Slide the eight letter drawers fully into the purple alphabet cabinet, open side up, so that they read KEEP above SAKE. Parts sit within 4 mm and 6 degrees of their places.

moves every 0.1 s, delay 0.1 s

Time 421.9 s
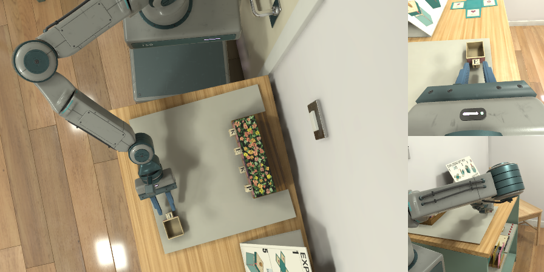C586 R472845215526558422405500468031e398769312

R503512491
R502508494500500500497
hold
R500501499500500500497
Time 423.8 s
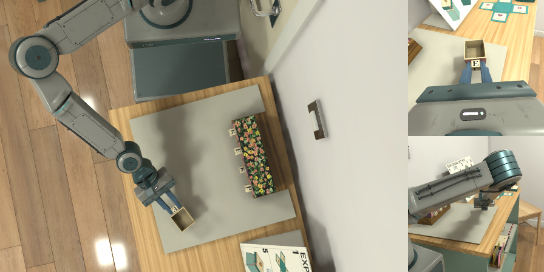C586 R479838220557557441429499430020e402755313

R526488524501468500500
R527488525501468500500
R528488525500468500500e516497485
R529489523500468500500
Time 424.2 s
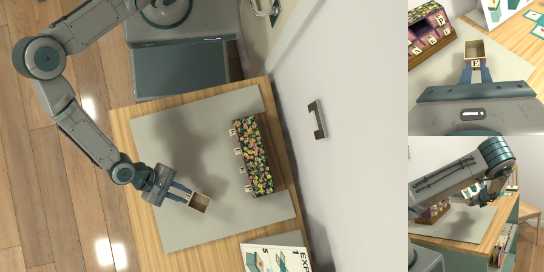C586 R491833231579558478473499404020e409750309

R530491521501469500500
R531492519501470500500
R531493517500474499500
R528495514500479499500
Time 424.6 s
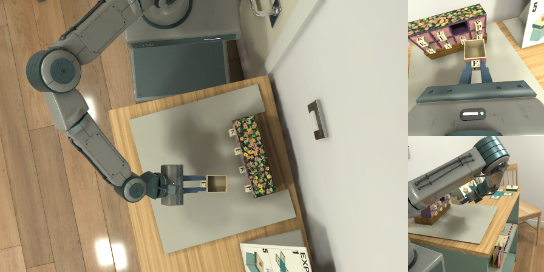C586 R502829239581558509511500401020e419752300

R522497510500488500500
R516499506500494500500
R508499503
hold
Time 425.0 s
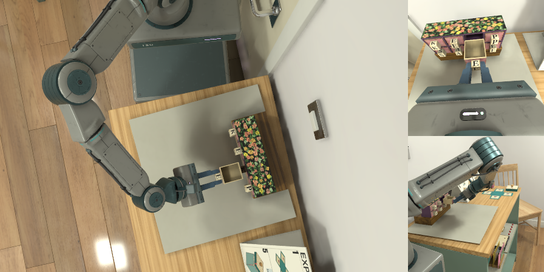C586 R511829243579557522527500404020e424752296

hold
R500500500
hold
R502500501
R503500501
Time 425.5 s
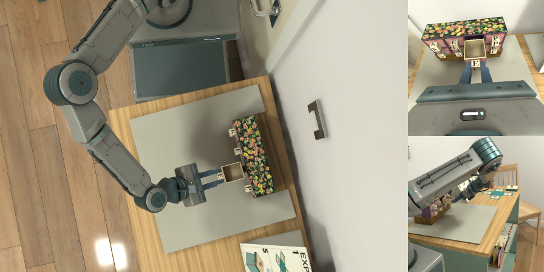C586 R511829243579557522527500404020e424752296

R506500502
R507500502
R508500502e501502499
R507500501
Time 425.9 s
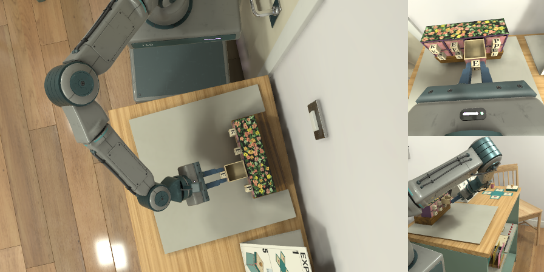C586 R514829244579557522527500404020e425752295

R505500501
R504500502
R503500501
hold
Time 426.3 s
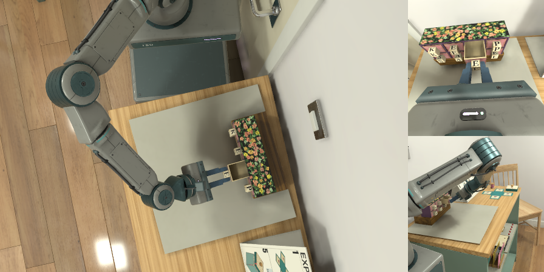C586 R516829244579557522527500404020e425753295

R500500500
hold
R501500501
R506500502
R511500503
R517500504
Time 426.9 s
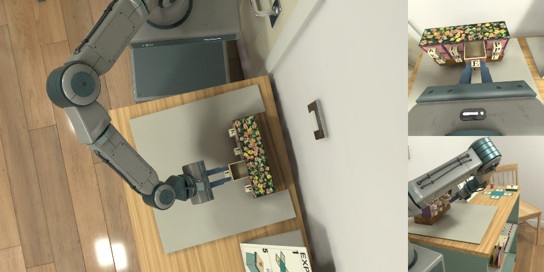C586 R518829245579557522527500404020e426752295

R519500505
R518500505500501500500
R515500504
R512500503
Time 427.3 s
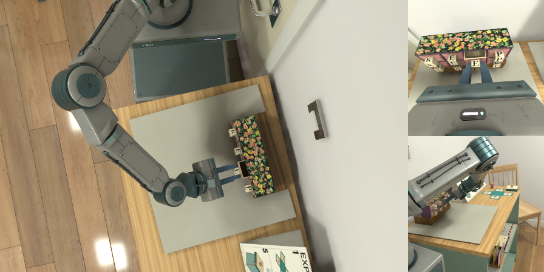C586 R525829247579557522526500404020e430751293

R508500502
R505500501
R503500501500500500514
hold
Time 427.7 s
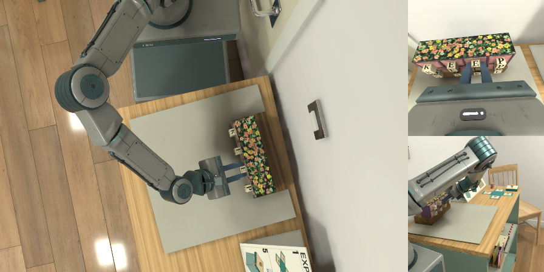C586 R528829248579557521526500404034e431751293

hold
hold
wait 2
R493495498
R484490496
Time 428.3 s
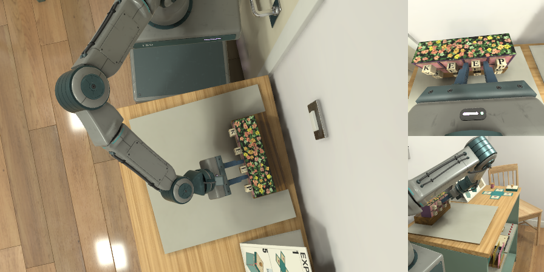C586 R527828247579557522526500404034e431751293

R471480495e485491512
R461472495e481487517
R459468497e483484519
R464471499e487485518
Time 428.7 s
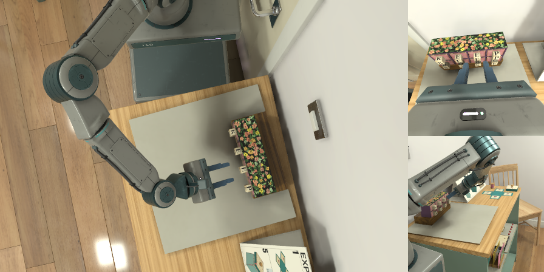C586 R513818245579557521526500403034e424745300

R474479499501499500500e491490513
R484487499
R493494499
R498498500500500500500
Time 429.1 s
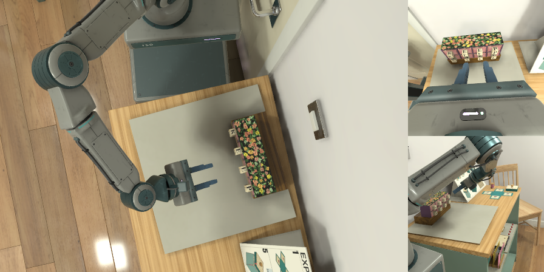C586 R505812245579557522527500404034e421742304

hold
hold
hold
hold
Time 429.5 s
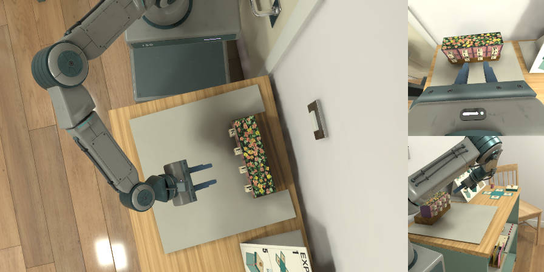C586 R505811245579557522527500404034e421742304

hold
hold
hold
hold
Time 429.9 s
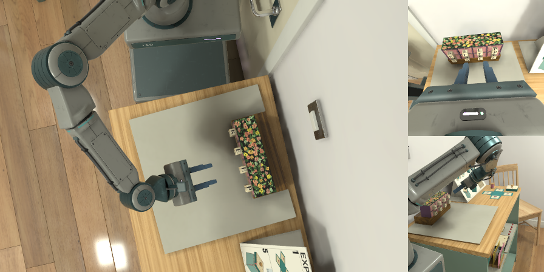C586 R505811245579557522527500404034e421742304

done
